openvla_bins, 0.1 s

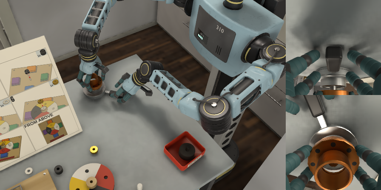R -206 -57 1191, -2 64 77, -58 62 -53, 59, tips 19 -38 131, 19 38 131, -19 38 131, -19 -38 131. L -102 -10 1201, -61 37 70, -27 73 -62, 38, tips 19 28 131, 19 -27 131, -19 -28 131, -19 28 131. Camera 945, 2 -64 -77

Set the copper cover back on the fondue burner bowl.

128 128 128 128 128 128 101 128 128 128 128 128 128 129 129 129 129 127 129 128 128 128 128 128 128 74 128 124 128 128 132 128 128 132 128 128 124 128
